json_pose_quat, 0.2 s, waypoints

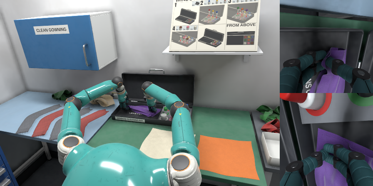R 732 52 22, 47 1 -88, -88 1 -47, 0, tips 0 -4 144, 12 3 146, -12 2 146. L 706 244 33, 35 -1 -94, 94 -1 35, 0, tips 0 5 142, 12 -8 145, -12 -6 145. Base. Camera -415 -303 698, 85 33 -42, 33 -94 -8
{"right": {"position": [0.732, 0.052, 0.022], "rotation": [0.173, -0.683, 0.689, -0.167], "gripper": 0.000, "thumb": [0.000, -0.004, 0.144], "index": [0.012, 0.003, 0.146], "middle": [-0.012, 0.002, 0.146]}, "left": {"position": [0.706, 0.244, 0.033], "rotation": [0.128, 0.699, 0.692, 0.124], "gripper": 0.000, "thumb": [0.000, 0.005, 0.142], "index": [0.012, -0.008, 0.145], "middle": [-0.012, -0.006, 0.145]}, "base": [0.000, 0.000, 0.000]}

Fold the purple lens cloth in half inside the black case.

{"right": {"position": [0.730, 0.052, 0.022], "thumb": [0.000, 0.003, 0.141], "index": [0.012, -0.002, 0.143], "middle": [-0.012, -0.004, 0.144]}, "left": {"position": [0.704, 0.243, 0.033], "thumb": [0.000, -0.008, 0.135], "index": [0.012, 0.005, 0.139], "middle": [-0.012, 0.006, 0.139]}, "base": [0.001, 0.000, 0.000]}
